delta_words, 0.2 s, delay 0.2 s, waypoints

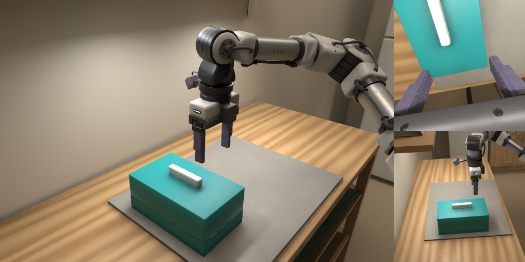R 40 333 602, 0 100 0, 66 0 75, 80. Base. Camera 1413, 0 43 90, 100 -1 0

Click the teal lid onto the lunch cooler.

done
